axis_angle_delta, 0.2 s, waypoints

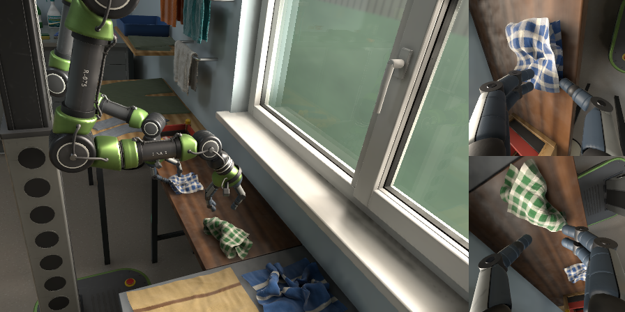R 394 -231 122, 3 8 -100, -94 34 0, 47, tips 0 -33 145, 12 32 146, -12 31 147. L 327 111 32, 57 -10 -82, -81 14 -57, 40, tips 0 29 145, 12 -28 147, -12 -28 146. Base. Camera -32 -1077 822, 41 78 -48, 91 -41 10

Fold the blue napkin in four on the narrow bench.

right position: 0.0 0.0 0.0; rotation: 0.65 0.76 0.02 0.1; gripper: 4.7; thumb: 0.0 0.0 0.0; index: 0.0 0.0 0.1; middle: 0.0 0.0 0.0
left position: -0.3 -0.4 0.0; gripper: 4.0; thumb: 0.0 0.0 0.0; index: 0.0 0.0 0.0; middle: 0.0 0.0 0.0
base: 0.0 0.0 0.0
